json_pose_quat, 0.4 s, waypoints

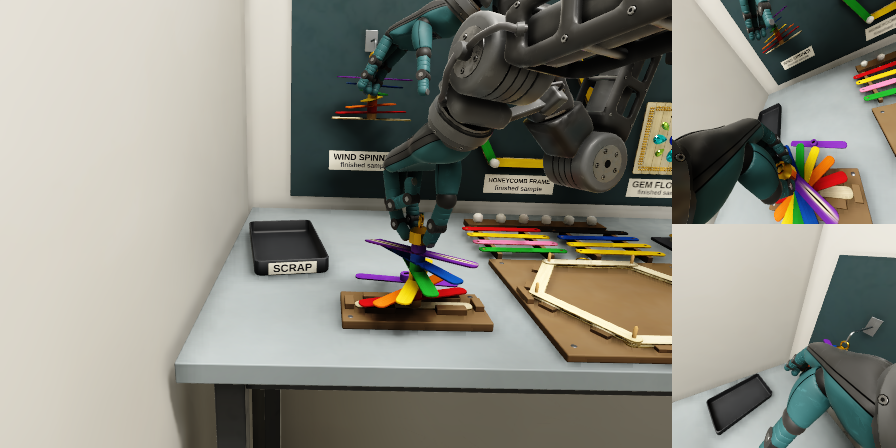R 466 -157 268, 29 26 -92, 67 -74 0, 96, tips 15 -12 123, 21 106 124, 4 106 125, -13 107 122. L 451 75 111, -1 0 -100, -50 86 1, 17, tips 15 -31 124, 23 -64 125, 6 -63 124, -10 -43 56. Camera 571 639 300, -3 -95 -31, -100 2 3
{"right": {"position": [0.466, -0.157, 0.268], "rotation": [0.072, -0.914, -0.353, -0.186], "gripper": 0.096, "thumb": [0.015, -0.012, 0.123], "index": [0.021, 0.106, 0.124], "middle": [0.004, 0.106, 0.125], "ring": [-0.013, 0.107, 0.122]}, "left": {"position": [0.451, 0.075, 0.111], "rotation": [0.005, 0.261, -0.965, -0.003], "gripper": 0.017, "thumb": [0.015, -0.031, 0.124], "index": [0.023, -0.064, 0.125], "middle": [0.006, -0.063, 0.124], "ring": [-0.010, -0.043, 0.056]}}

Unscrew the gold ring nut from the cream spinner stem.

{"right": {"position": [0.465, -0.158, 0.268]}, "left": {"position": [0.452, 0.074, 0.111], "rotation": [0.002, 0.567, -0.824, 0.000], "gripper": 0.002, "thumb": [0.019, -0.049, 0.118], "index": [0.022, -0.054, 0.122], "middle": [0.005, -0.056, 0.122]}}
